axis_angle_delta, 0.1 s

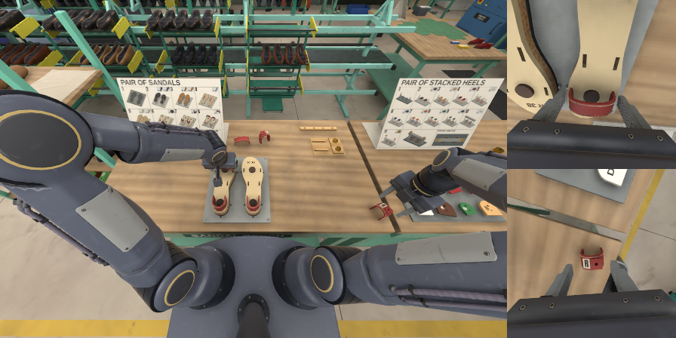R 260 -464 92, 0 0 -100, -93 -37 0, 62. L 425 117 61, 31 0 -95, 0 100 0, 88. Base. Head 0 56. Camera 43 -1 626, 56 0 -83, 0 -100 0

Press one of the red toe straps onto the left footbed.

right position: 0.0 0.0 0.0
left position: -0.1 0.0 -0.1; rotation: 0.18 0.96 -0.20 0.2; gripper: 8.8
base: 0.0 0.0 0.0
